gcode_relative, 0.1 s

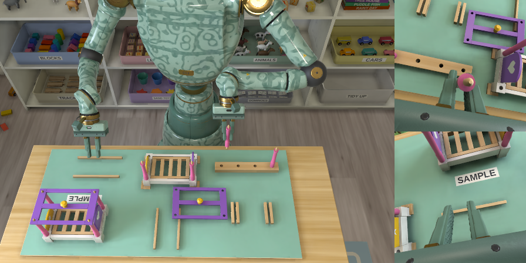R 510 -279 149, 57 9 -82, 14 -99 -1, 23. L 376 191 166, 55 8 -83, 14 -99 0, 13. Base. Camera 1188 224 1273, -59 -11 -80, -15 99 -2

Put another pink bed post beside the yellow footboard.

T2 G91 G1 X-1.0 Y-22.9 Z2.4 A0.0 B0.0 C0.0 S0.4
